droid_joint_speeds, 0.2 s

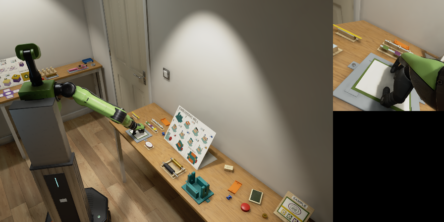R joints -40 57 83 -28 110, 262 -576 9, 19 8 -98, 47 -88 2, 28, tips 17 17 106, 16 77 107, 6 44 74, -10 40 67. Torso joints 818. Base. Camera -1473 -560 1390, 82 -12 -56, -16 -99 -2

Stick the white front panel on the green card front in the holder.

[0.07, -0.07, -0.08, 0.04, -0.09, 0.71, 0.000, 0.000, 0.000, 0.000, 0.000, 0.000, 0.000, 0.000, 0.000, 0.000, 0.000, 0.000, 0.000, 0.000, 0.000, 0.00]
